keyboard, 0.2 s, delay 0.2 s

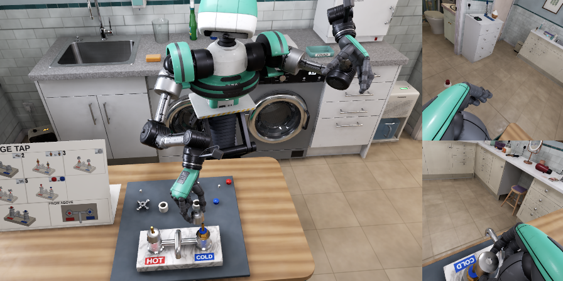R -52 755 588, 30 91 -28, -70 0 -72, 22, tips 15 20 124, 14 70 125, 6 45 63, -10 43 56, -22 42 51. L 385 442 829, -50 63 -60, -84 -19 50, 96, tips 15 12 123, 21 -106 124, 4 -106 125, -13 -107 122, -28 -104 102. Base. Camera 923, -1 63 78, 100 1 0

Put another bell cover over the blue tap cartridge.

R> d1 f14 x15
